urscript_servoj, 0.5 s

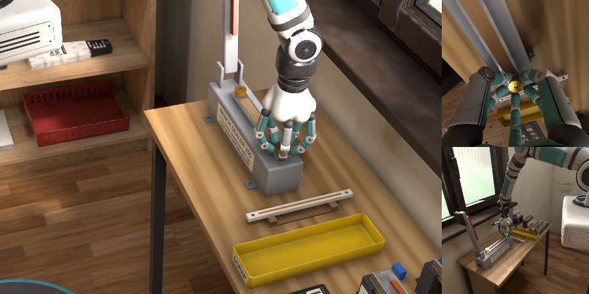R joints 26 63 87 0 29 68, 565 -251 111, -1 0 -100, -8 -100 0, 34, tips 0 -25 146, 23 -8 147, 14 20 147, -14 20 147, -23 -7 146. Torso joints 857. Base. Camera -294 -1063 1051, 50 59 -63, 80 -60 7
servoj([0.4616, 1.1062, 1.5267, -0.0052, 0.5139, 1.1904])
rq_move(201)
set_thumb([0.000, -0.025, 0.146])
set_index([0.023, -0.008, 0.147])
set_middle([0.014, 0.020, 0.147])
set_ring([-0.014, 0.020, 0.147])
set_little([-0.023, -0.007, 0.146])
set_torso([0.857])
set_base([0.000, 0.000, 0.0000])

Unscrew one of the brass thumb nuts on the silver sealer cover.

servoj([0.4623, 1.1051, 1.5291, -0.0050, 0.5103, 2.0882])
rq_move(221)
set_thumb([0.000, -0.019, 0.146])
set_index([0.017, -0.005, 0.147])
set_middle([0.010, 0.014, 0.147])
set_ring([-0.010, 0.014, 0.147])
set_little([-0.017, -0.005, 0.147])
